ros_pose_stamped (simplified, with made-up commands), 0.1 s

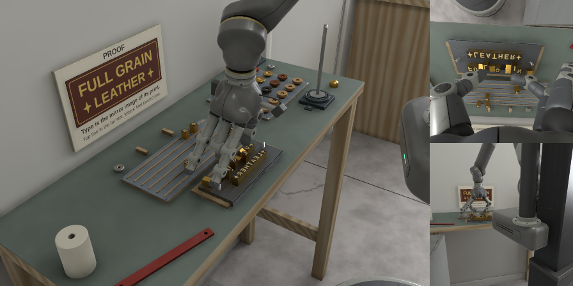R 508 73 73, 7 -4 -100, 35 94 -1, 48, tips 0 -43 169, 30 122 160, 0 29 161, -30 125 157. Base. Camera 333 833 631, 23 -79 -57, -97 -26 -3
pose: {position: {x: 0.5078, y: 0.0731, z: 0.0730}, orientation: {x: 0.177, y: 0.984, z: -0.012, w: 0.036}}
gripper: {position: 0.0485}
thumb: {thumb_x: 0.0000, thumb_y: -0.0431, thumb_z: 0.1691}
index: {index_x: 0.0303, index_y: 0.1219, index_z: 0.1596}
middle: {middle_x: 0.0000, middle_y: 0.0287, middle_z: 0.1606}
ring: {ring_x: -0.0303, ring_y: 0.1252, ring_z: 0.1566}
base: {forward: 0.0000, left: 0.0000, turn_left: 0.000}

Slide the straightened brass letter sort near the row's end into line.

pose: {position: {x: 0.5139, y: 0.0908, z: 0.0719}, orientation: {x: 0.177, y: 0.984, z: -0.004, w: 0.018}}
gripper: {position: 0.0311}
thumb: {thumb_x: 0.0000, thumb_y: -0.0321, thumb_z: 0.1581}
index: {index_x: 0.0303, index_y: 0.1248, index_z: 0.1567}
middle: {middle_x: 0.0000, middle_y: 0.0217, middle_z: 0.1606}
ring: {ring_x: -0.0303, ring_y: 0.1246, ring_z: 0.1562}
base: {forward: -0.0001, left: 0.0000, turn_left: 0.000}
